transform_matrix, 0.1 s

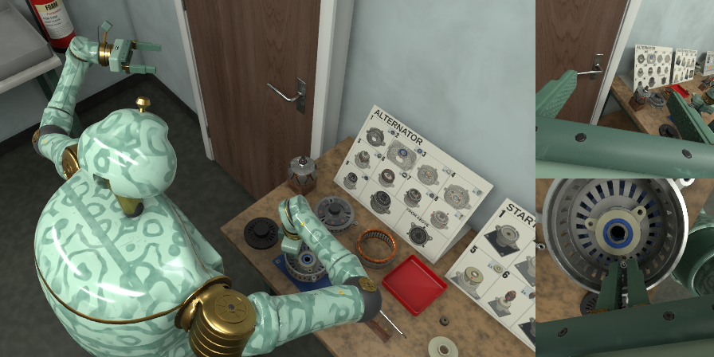R 380 -62 90, 2 0 -100, -86 -51 -1, 8. L 383 566 408, 77 -62 -15, -61 -78 12, 110. Base. Camera -71 -521 1283, 38 47 -80, 76 -65 -3
right matrix: 0.511 -0.860 0.016 0.380 -0.860 -0.511 -0.003 -0.062 0.011 -0.012 -1.000 0.090; gripper: 0.008
left matrix: 0.190 -0.614 0.766 0.383 -0.002 -0.781 -0.625 0.566 0.982 0.117 -0.149 0.408; gripper: 0.110
base: 0.000 0.000 0.000

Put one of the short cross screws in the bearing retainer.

right matrix: 0.511 -0.859 0.015 0.379 -0.860 -0.511 -0.004 -0.062 0.011 -0.011 -1.000 0.083; gripper: 0.000
